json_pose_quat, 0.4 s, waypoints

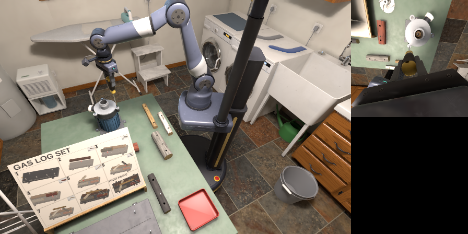R 532 93 1131, 0 0 -100, 78 -62 0, 31. Base. Camera 197 848 1724, 0 -68 -74, -100 -4 5
{"arm": {"position": [0.532, 0.093, 1.131], "rotation": [0.001, -0.900, -0.435, -0.002], "gripper": 0.031}, "base": [0.000, 0.000, 0.000]}

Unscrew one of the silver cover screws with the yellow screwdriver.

{"arm": {"position": [0.532, 0.093, 1.126], "rotation": [0.002, -0.680, -0.733, -0.002], "gripper": 0.022}}
